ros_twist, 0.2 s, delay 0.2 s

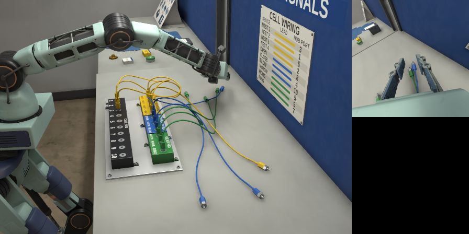R 749 382 73, 29 81 -50, 94 -34 -1, 40. Base. Camera 518 -1192 687, 2 89 -45, 100 -4 -3

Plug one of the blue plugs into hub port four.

twist: {linear: {x: 0.029, y: 0.073, z: -0.055}, angular: {x: 0.00, y: 0.00, z: -0.30}}
gripper: {position: 0.030}
cmd_vel: {linear: {x: 0.000, y: 0.000}, angular: {z: 0.00}}
